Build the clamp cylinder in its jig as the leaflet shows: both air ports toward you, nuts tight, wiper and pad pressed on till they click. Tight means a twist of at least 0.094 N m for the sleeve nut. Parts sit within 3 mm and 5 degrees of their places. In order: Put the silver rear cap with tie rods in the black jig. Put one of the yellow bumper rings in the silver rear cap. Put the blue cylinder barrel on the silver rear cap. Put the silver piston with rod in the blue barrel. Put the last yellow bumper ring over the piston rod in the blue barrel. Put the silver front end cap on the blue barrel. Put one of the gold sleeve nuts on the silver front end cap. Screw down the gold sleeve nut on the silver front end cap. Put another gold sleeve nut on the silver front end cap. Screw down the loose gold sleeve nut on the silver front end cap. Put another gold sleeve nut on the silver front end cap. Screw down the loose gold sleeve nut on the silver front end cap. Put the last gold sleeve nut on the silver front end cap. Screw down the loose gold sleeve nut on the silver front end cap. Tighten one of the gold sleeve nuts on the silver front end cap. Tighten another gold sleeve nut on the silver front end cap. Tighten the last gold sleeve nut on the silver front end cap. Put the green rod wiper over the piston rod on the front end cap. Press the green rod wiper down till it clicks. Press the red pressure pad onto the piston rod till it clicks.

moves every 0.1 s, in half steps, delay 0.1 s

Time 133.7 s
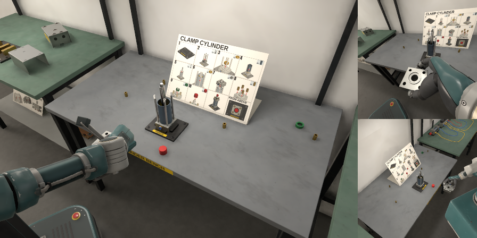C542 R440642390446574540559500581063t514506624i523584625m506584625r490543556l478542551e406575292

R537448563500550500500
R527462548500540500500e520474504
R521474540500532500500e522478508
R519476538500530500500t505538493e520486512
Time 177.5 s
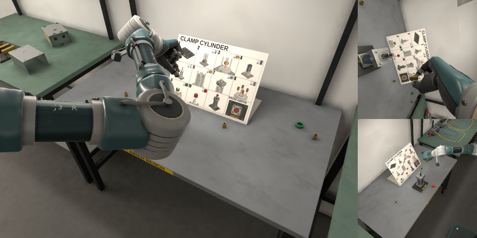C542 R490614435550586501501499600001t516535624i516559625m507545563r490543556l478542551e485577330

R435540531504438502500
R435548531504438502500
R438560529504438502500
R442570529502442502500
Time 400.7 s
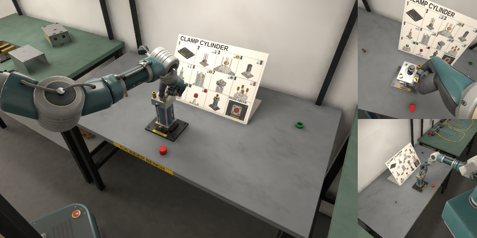C542 R479645441464593511573520566003t515533624i516557625m506544570r490540563l479539557e428585354

R492500496500590500500t501510497i502489496m500500497r500500497l501501498
R492500496500592502500t501510497i502487496m500500497r500500497l500500498
R490500498500594500500i502488496m500500497l500500498
R488500498500602500500m500500497r500501497l500500498
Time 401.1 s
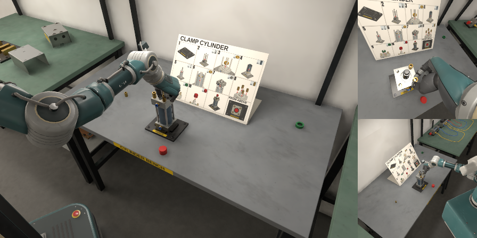C542 R479644440478593531597520510002t514533624i516557626m506544566r490540559l479539554e426589349

R488500500500608500500m500500497l500501498
R488500502500612502500
R486500504500610502500t503510497m500501498r499501499l500501499e483520586
R488500506500604502500e484510594
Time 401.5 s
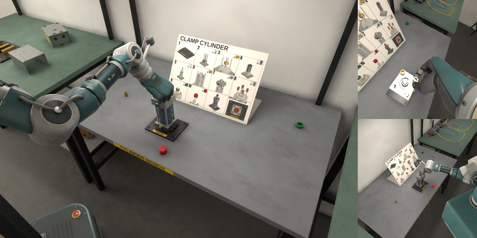C542 R479645440504592539578522441002t514533624i517557626m506544563r490541557l479541552e421595360

R488500506498588502500e487504588
R490500506498552502500t504510497r500501499l500501499e491500560
R494500504498520502500
hold
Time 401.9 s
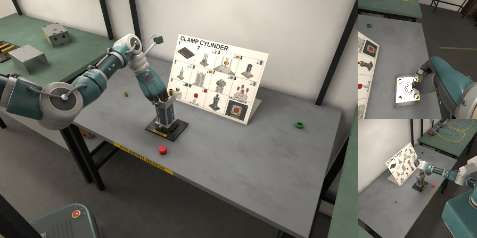C542 R478645440519592534548521415002t514534624i517557626m506545563r490542556l478542551e420596371

R494500504
Rt504509497i501490496r500501500
R496500504500490500500t501504499i500495498
R496500504500476500500t499500500i500499500r500499500
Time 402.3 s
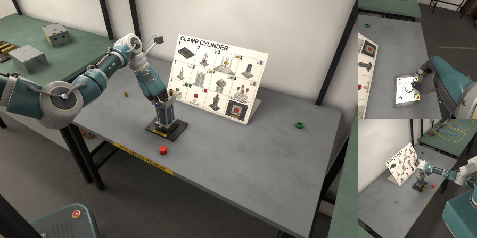C542 R478645440518592534549521416003t514534624i517558626m506545563r490543556l478542551e420596371

R498500502500454500500t499498500i500501500r500499500
R500502500500432502500t500498500
R502502500500412502500t500497500i500500499e517486424
R504498500500400500500t500496500i500502499
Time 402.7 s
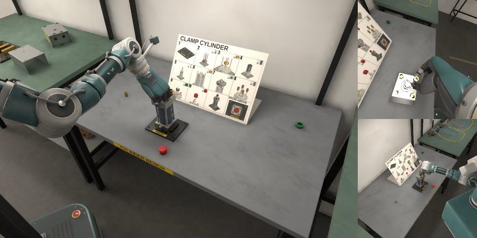C542 R478645440505593538575521437006t514532624i516561626m506545563r490542556l478542551e421596364

R506496502500394500500t500498500
R504498504500392500500
R504498504502398500500i500502500m500500502r500500501l500499501e521466468
R504498504502404500500t501501500i499502500r500499502l500499503e524460486
